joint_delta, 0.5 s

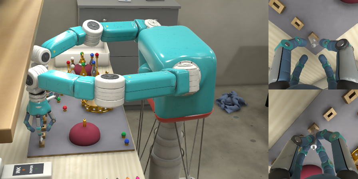R joints 104 9 -95 36 -67 82 45, 580 -2 78, -1 0 -100, -100 1 1, 0, tips 0 -6 123, 16 0 122, 0 7 123, -15 0 123. L joints 92 46 -81 70 -82 85 -139, 583 222 86, 0 1 -100, -100 3 0, 39, tips 0 26 123, 26 0 123, 0 -26 123, -26 0 123. Torso joints 320. Base. Camera 485 1355 819, -19 -87 -45, -98 19 5

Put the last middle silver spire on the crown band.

R555656504866494443615500t500510494i485500493m500483489r516500492 L500500500500500500500501t500501500i500500500m500500500r499500499 B500500500
